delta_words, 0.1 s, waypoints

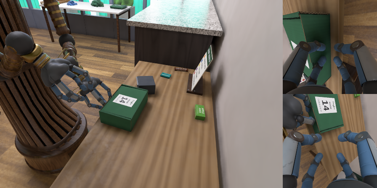R -248 445 587, 63 78 3, 20 -12 -97, 69, tips 0 -45 179, 45 0 179, 0 44 179, -45 0 179. L -188 625 724, 62 74 -25, -75 48 -46, 39, tips 0 30 179, 30 0 179, 0 -29 178, -30 0 179. Base. Camera 1465, 2 60 80, 100 -3 0

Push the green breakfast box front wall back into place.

R right 0 tipaway 0 close 1t500500500i501500500m500501500r500500500 L right 1 up 9 near 3 tipaway 0 open 4t500502500i502499500m502495501r498500500 B500500500
